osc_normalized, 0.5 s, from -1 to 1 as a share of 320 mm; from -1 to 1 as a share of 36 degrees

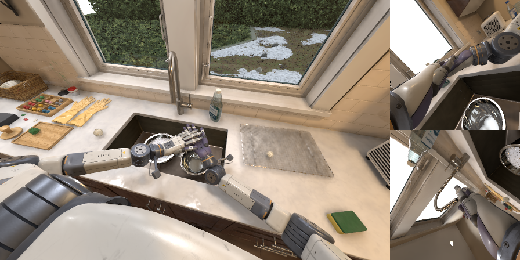R 498 169 1127, 30 37 88, 56 68 -47, 29, tips 56 104 74, 27 143 97, 4 153 102, -18 145 97, -40 121 88. L 435 192 1006, 46 -37 -81, -62 51 -59, 29, tips 56 -104 75, 26 -142 100, 4 -153 102, -19 -146 97, -40 -121 88. Base. Head 22 48. Camera 121 30 1549, 62 25 -74, 38 -93 0

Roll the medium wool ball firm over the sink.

[0.000, 0.000, 0.000, 0.000, 0.000, 0.000, 0.38, 0.000, 0.000, 0.000, 0.000, 0.000, 0.000, 0.000, 0.000, 0.000, 0.000, 0.000, 0.000, 0.000, 0.000, 0.000, 0.124, 0.053, 0.000, 0.000, 0.000, 0.000, 0.39, 0.000, 0.000, 0.000, -0.001, 0.005, 0.011, 0.000, 0.000, 0.000, 0.002, -0.003, -0.007, 0.000, 0.000, 0.000, 0.000, 0.000, 0.000, 0.000, 0.000]
